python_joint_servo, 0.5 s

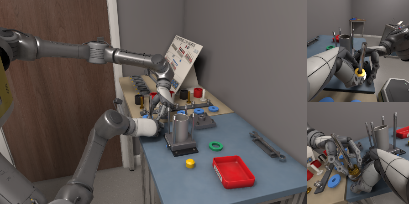R joints 31 25 -59 110 -10 -60 124, 619 51 17, 31 75 -59, 92 -39 0, 44, tips 12 9 134, 17 92 136, 7 47 80, -11 43 71. L joints 67 39 -63 75 125 -69 -22, 624 54 46, -58 -21 -79, -33 94 0, 17, tips 14 -25 134, 17 -69 135, 7 -48 68, -11 -47 60. Torso joints 652. Base. Camera 444 -740 500, 21 89 -42, 97 -24 -2
right.servo_j([0.538, 0.432, -1.028, 1.917, -0.170, -1.047, 2.163])
right.gripper.move(0.044)
right.move_thumb(0.012, 0.009, 0.134)
right.move_index(0.017, 0.092, 0.136)
right.move_middle(0.007, 0.047, 0.080)
right.move_ring(-0.011, 0.043, 0.071)
left.servo_j([1.177, 0.689, -1.103, 1.303, 2.186, -1.197, -0.385])
left.gripper.move(0.017)
left.move_thumb(0.014, -0.025, 0.134)
left.move_index(0.017, -0.069, 0.135)
left.move_middle(0.007, -0.048, 0.068)
left.move_ring(-0.011, -0.047, 0.060)
torso.move(0.652)
base.move(0.000, 0.000, 0.000)

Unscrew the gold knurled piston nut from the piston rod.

right.servo_j([0.537, 0.433, -1.029, 1.916, -0.173, -1.042, 2.161])
right.gripper.move(0.019)
right.move_thumb(0.013, 0.021, 0.133)
right.move_index(0.017, 0.081, 0.135)
right.move_middle(0.007, 0.047, 0.078)
right.move_ring(-0.011, 0.043, 0.070)
left.servo_j([1.175, 0.688, -1.103, 1.302, 2.186, -1.197, -0.387])
left.gripper.move(0.002)
left.move_thumb(0.016, -0.043, 0.129)
left.move_index(0.019, -0.052, 0.130)
left.move_ring(-0.011, -0.047, 0.061)
